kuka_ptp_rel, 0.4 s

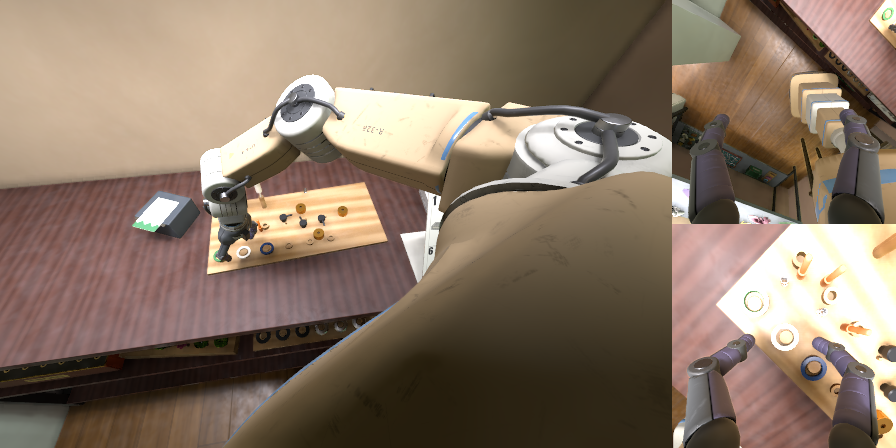R joints 81 6 -123 58 -46 -2 -131, 514 -157 857, 25 4 -97, 16 -99 0, 68, tips 0 -43 146, 0 42 146. L joints 154 29 -132 97 -84 52 -131, 355 313 1280, 0 0 -100, 0 -100 0, 126, tips 0 75 146, 0 -74 147. Torso joints 607. Base. Head -48 53. Camera 66 -54 1468, 40 -45 -80, -74 -67 0

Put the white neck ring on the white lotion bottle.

R: PTP_REL {A1 -0.02, A2 0.32, A3 -0.08, A4 0.20, A5 0.17, A6 -0.04, A7 -0.13}
R: GRIP(68.0)
